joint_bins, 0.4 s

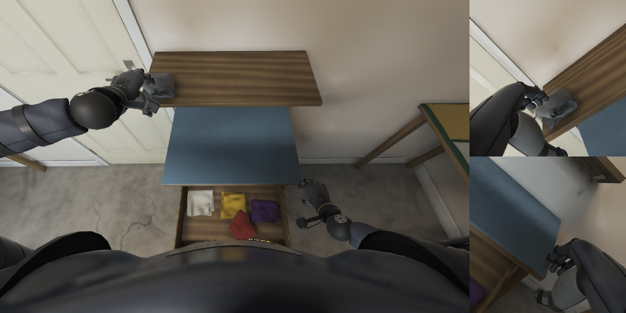R joints -17 59 -47 112 -45 -40 99, 328 -276 882, 25 2 -97, 96 9 25, 36, tips 15 21 125, 21 73 125, 4 72 125, -13 73 122, -28 75 109. L joints 73 71 -88 131 16 -61 81, 536 260 1197, 41 1 -91, -91 0 -41, 86, tips 15 4 124, 21 -97 126, 4 -97 125, -13 -97 122, -27 -97 106. Torso joints 909. Base. Head 0 62. Camera 115 0 1601, 47 0 -88, 0 -100 0

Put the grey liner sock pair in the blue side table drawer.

127 128 128 128 127 128 129 98 128 128 128 128 128 128 128 128 128 128 128 128 128 128 128 143 103 134 82 183 134 89 228 128 128 128 128 128 128 128 128 128 128 128 128 128 128 128 128 128 128 128 128 128
